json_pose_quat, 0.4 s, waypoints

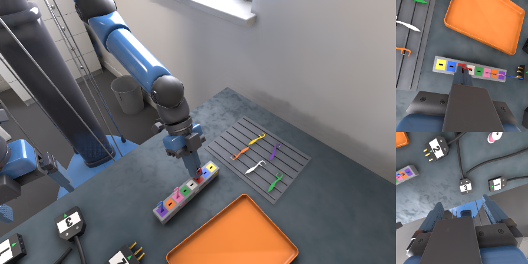R 511 -46 178, 0 0 -100, 0 -100 0, 94. L 562 263 50, 54 -2 -84, 20 -97 15, 3. Camera 806 119 547, -55 35 -76, 55 84 -1
{"right": {"position": [0.511, -0.046, 0.178], "rotation": [0.000, 1.000, 0.000, 0.000], "gripper": 0.094}, "left": {"position": [0.562, 0.263, 0.050], "rotation": [0.044, 0.953, 0.117, 0.276], "gripper": 0.003}}

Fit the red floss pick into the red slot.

{"left": {"position": [0.561, 0.262, 0.049], "gripper": 0.013}}
